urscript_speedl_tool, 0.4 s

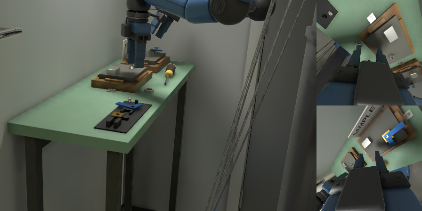R 6 241 1561, -46 88 -12, 65 43 63, 35. L -51 289 1267, 0 100 0, -43 0 90, 46. Base. Camera 376, 2 32 95, 100 -6 0

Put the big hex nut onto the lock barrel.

speedl(in_tool([0.000, 0.000, 0.000, 0.00, 0.00, 0.00]), a=5) # right
rq_move(160) # right
speedl(in_tool([-0.062, -0.079, 0.050, -0.01, 0.00, 1.12]), a=5) # left
rq_move(129) # left
set_base([0.000, 0.000, 0.000])
